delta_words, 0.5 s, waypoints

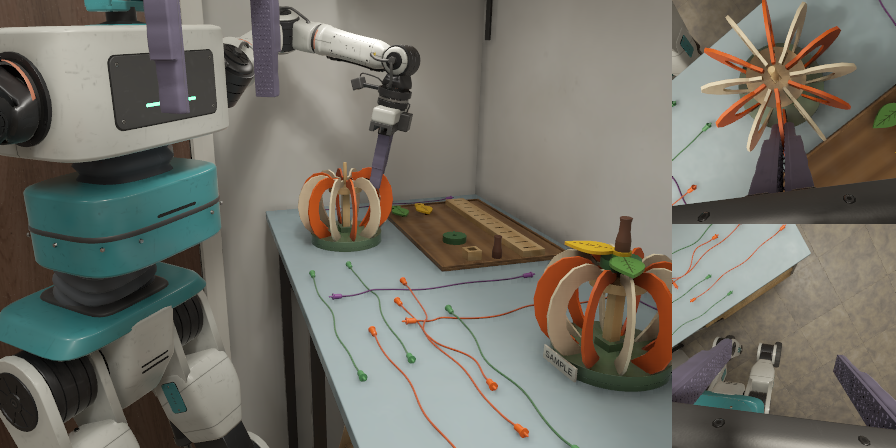R -106 55 591, 0 100 0, -48 0 -88, 128. L 80 318 1296, -20 98 6, 31 0 95, 3. Base. Camera 459, -1 30 95, 100 2 0

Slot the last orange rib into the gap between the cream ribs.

L down 13 tipaway 0 close 3 B500500500
